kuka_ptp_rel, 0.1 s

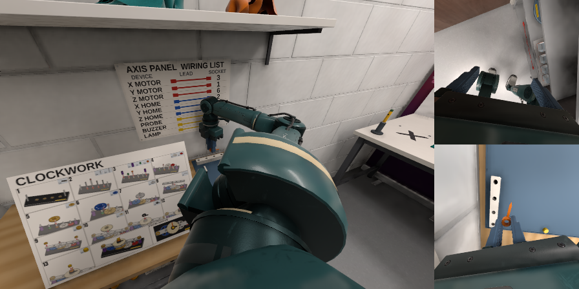R joints 124 110 -118 92 79 -95 103, 260 -627 892, -1 0 -100, -87 49 1, 19. L joints 4 27 -48 115 18 -90 60, 292 112 665, 10 -6 -99, 13 -99 7, 110. Torso joints 365. Base. Head -72 34. Camera 56 -84 1311, 25 -78 -57, -95 -31 0

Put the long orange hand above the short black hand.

R: PTP_REL {A1 -0.19, A2 -2.39, A3 -0.83, A4 0.16, A5 1.58, A6 0.88, A7 -1.06}
R: GRIP(0.5)
